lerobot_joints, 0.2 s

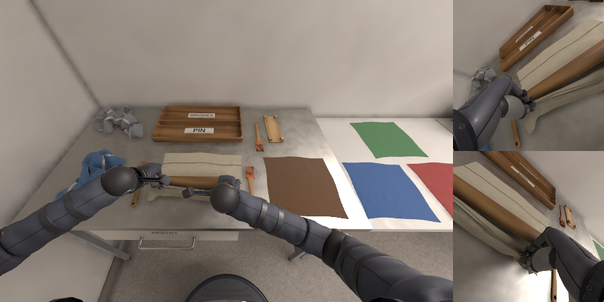R joints 29 12 -65 111 -4 -99 69, 434 11 879, 0 0 -100, 100 -9 0, 0, tips 14 38 125, 20 51 126, 3 51 125, -13 47 121, -28 49 109. L joints 20 56 -41 127 25 -74 55, 457 242 918, 0 0 -100, -100 0 0, 0, tips 14 -41 125, 22 -46 124, 3 -50 126, -13 -47 122, -28 -49 109. Torso joints 768. Base. Head 0 49. Camera 128 0 1477, 66 0 -75, 0 -100 0
{"right_j1.pos": 28.7, "right_j2.pos": 12.3, "right_j3.pos": -65.0, "right_j4.pos": 110.8, "right_j5.pos": -3.5, "right_j6.pos": -99.0, "right_j7.pos": 69.3, "right_grip.pos": 0, "right_thumb_x.pos": 14.1, "right_thumb_y.pos": 38.5, "right_thumb_z.pos": 124.8, "right_index_x.pos": 19.9, "right_index_y.pos": 51.0, "right_index_z.pos": 125.8, "right_middle_x.pos": 2.7, "right_middle_y.pos": 50.5, "right_middle_z.pos": 124.9, "right_ring_x.pos": -12.7, "right_ring_y.pos": 47.2, "right_ring_z.pos": 121.4, "right_little_x.pos": -27.7, "right_little_y.pos": 48.7, "right_little_z.pos": 109.3, "left_j1.pos": 20.0, "left_j2.pos": 56.1, "left_j3.pos": -40.8, "left_j4.pos": 126.6, "left_j5.pos": 25.2, "left_j6.pos": -74.1, "left_j7.pos": 55.0, "left_grip.pos": 0, "left_thumb_x.pos": 14.3, "left_thumb_y.pos": -40.9, "left_thumb_z.pos": 124.9, "left_index_x.pos": 21.9, "left_index_y.pos": -45.8, "left_index_z.pos": 124.1, "left_middle_x.pos": 2.9, "left_middle_y.pos": -49.6, "left_middle_z.pos": 126.3, "left_ring_x.pos": -12.5, "left_ring_y.pos": -46.5, "left_ring_z.pos": 121.9, "left_little_x.pos": -28.0, "left_little_y.pos": -49.0, "left_little_z.pos": 109.4, "t1.pos": 767.9, "forward.pos": 0.0, "left.pos": 0.0, "turn_left.pos": 0.0, "pan.pos": 0.0, "tilt.pos": 48.6}

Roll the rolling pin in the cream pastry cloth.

{"right_j1.pos": 29.7, "right_j2.pos": 12.7, "right_j3.pos": -64.0, "right_j4.pos": 111.6, "right_j5.pos": -2.1, "right_j6.pos": -99.3, "right_j7.pos": 67.7, "right_grip.pos": 0, "right_thumb_x.pos": 18.8, "right_thumb_y.pos": 70.8, "right_thumb_z.pos": 109.6, "right_index_x.pos": 19.5, "right_index_y.pos": 32.5, "right_index_z.pos": 117.4, "right_middle_x.pos": 4.3, "right_middle_y.pos": 42.5, "right_middle_z.pos": 120.7, "right_ring_x.pos": -12.6, "right_ring_y.pos": 47.2, "right_ring_z.pos": 121.4, "right_little_x.pos": -27.7, "right_little_y.pos": 49.6, "right_little_z.pos": 109.2, "left_j1.pos": 20.0, "left_j2.pos": 56.1, "left_j3.pos": -40.8, "left_j4.pos": 126.6, "left_j5.pos": 25.2, "left_j6.pos": -74.1, "left_j7.pos": 55.1, "left_grip.pos": 0, "left_thumb_x.pos": 19.0, "left_thumb_y.pos": -73.4, "left_thumb_z.pos": 108.9, "left_index_x.pos": 18.7, "left_index_y.pos": -32.4, "left_index_z.pos": 117.3, "left_middle_x.pos": 4.8, "left_middle_y.pos": -38.4, "left_middle_z.pos": 120.2, "left_ring_x.pos": -12.5, "left_ring_y.pos": -47.4, "left_ring_z.pos": 121.9, "left_little_x.pos": -27.9, "left_little_y.pos": -49.0, "left_little_z.pos": 109.4, "t1.pos": 767.9, "forward.pos": -0.1, "left.pos": 0.0, "turn_left.pos": 0.0, "pan.pos": 0.0, "tilt.pos": 48.6}
